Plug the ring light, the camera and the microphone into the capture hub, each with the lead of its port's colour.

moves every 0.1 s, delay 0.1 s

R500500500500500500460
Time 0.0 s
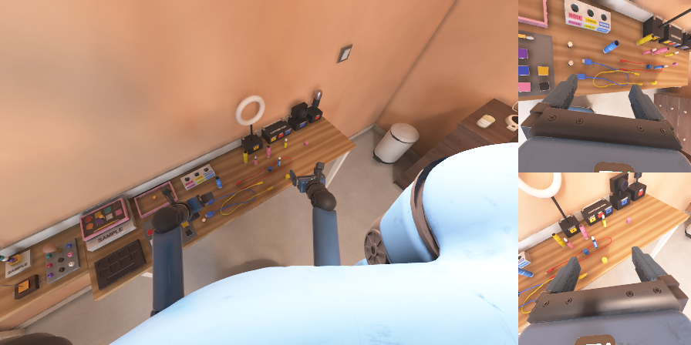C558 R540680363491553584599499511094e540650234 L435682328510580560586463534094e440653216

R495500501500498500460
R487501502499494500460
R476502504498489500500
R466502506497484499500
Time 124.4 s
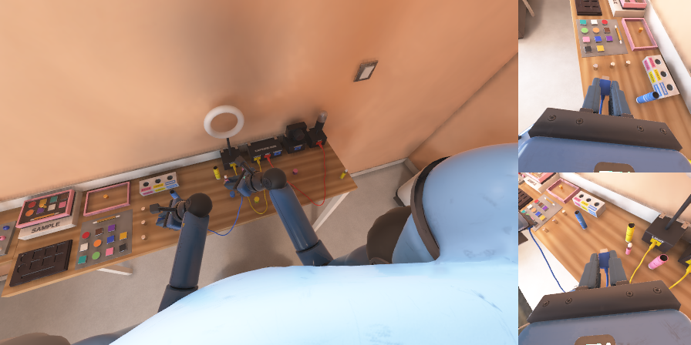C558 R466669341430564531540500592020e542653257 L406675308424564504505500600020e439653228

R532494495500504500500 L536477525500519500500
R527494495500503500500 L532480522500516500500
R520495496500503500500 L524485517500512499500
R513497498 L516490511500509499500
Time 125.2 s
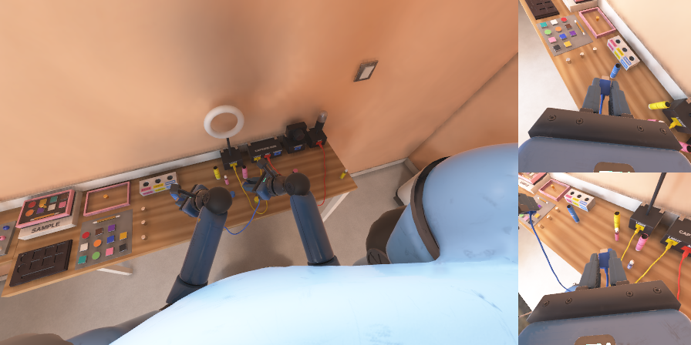C558 R481665339432564536547500588020e546652246 L424663320429565528537500593020e441653233

hold
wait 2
B501497495
B503488482
B505476464
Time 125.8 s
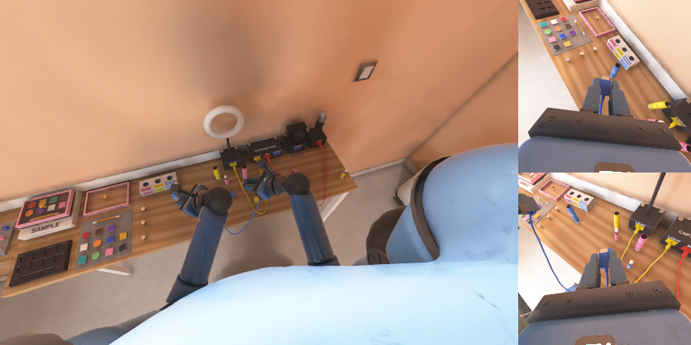C558 R482665339432564536547500588020e546652246 L424663320429565528537500593020e442653234

B507466450
B508461442
B508461442
B507466449
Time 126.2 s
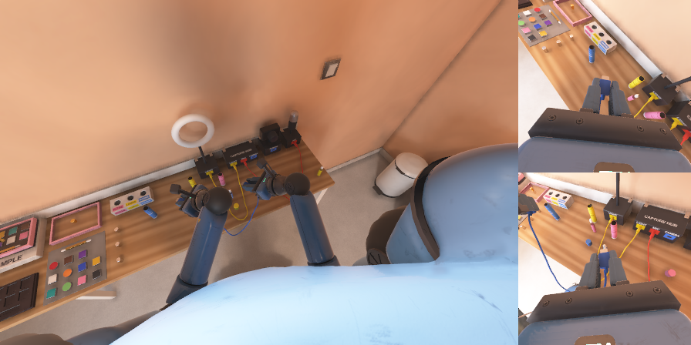C558 R482665339432564536547500588020e547652246 L424663320429565528537500593020e442653233

B505477463
B502490482
hold
hold
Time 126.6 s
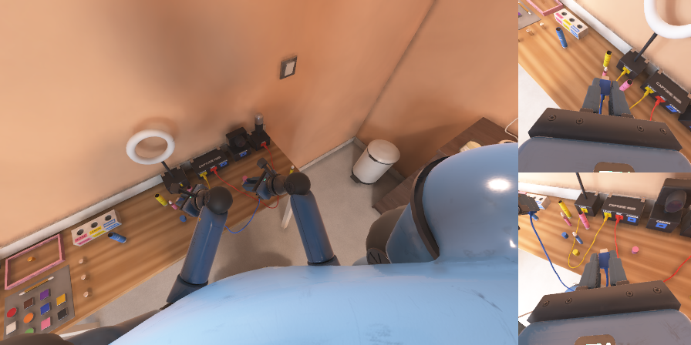C558 R480665338432564535547501588020e544652245 L423663320429565527536501593020e439653232

hold
hold
hold
L503499501500500501500
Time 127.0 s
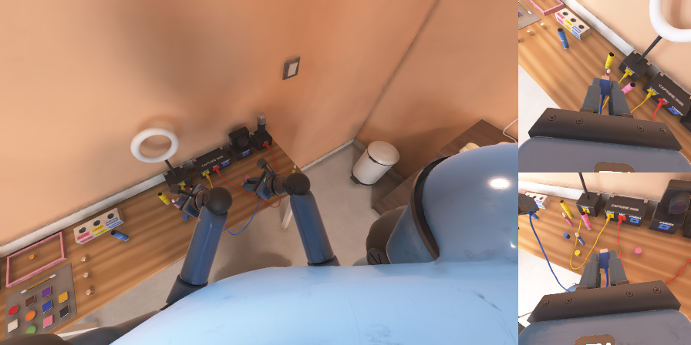C557 R482665339433565536547500588020e547652246 L425663321429565528537500593020e443653234

hold
L498500499
hold
hold
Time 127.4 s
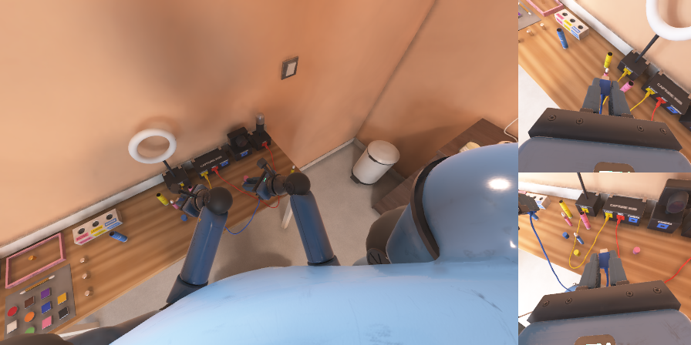C558 R481665339432564536547500588020e546652246 L424663320429565528537500593020e441653233

hold
R503501502 L506502509500503500500
R504503504500501501500 L510505519500507500500
R505506507500502501500 L515508531500511500500
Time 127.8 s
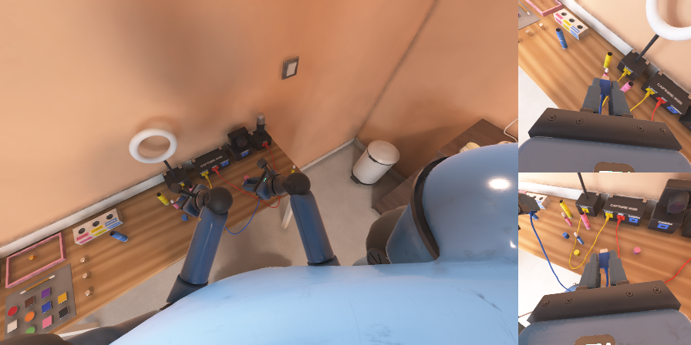C558 R482665339432564536547500588020e546652246 L425663322429565529538500592020e442653234

R506508509501502501500 L520512540500513500500
R507509510501502501500 L523515546500515500500
R509511511501503501500 L525517549501517500500
R510511513501503501500 L526519549501517499500
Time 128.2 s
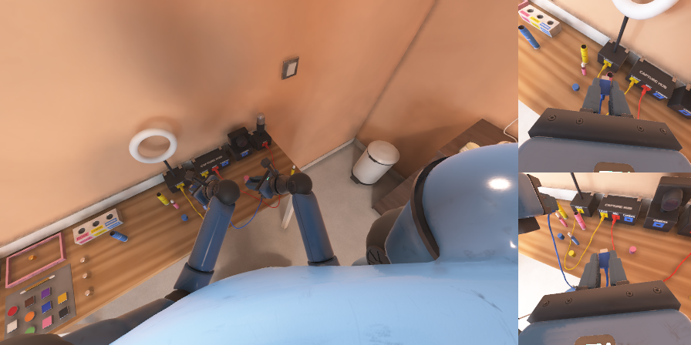C558 R484669343432563538549501587020e545652246 L433669338436564541554501584020e445652242

R511511513501503501500 L525522548500516499500
R511512514501503501500 L524525546500515500500
R511513515501504501500 L524528544501514500500
R512513516501504501500 L523531541501512499500
